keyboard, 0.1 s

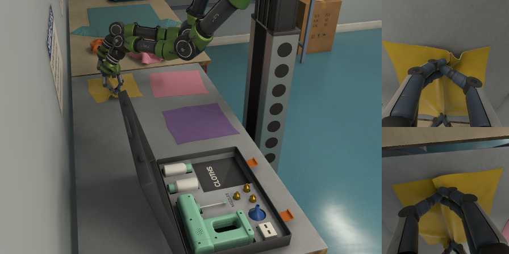R -411 853 1755, 2 100 0, 96 -2 28, 0, tips 0 -14 143, 12 -5 144, -12 -4 144. L -360 853 1577, 2 100 0, -96 2 -28, 0, tips 0 -1 142, 12 -6 148, -12 -10 143. Base. Camera 884, 0 56 83, 100 0 0

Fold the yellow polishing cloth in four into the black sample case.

R> r2 L> r2 index 0 1 0
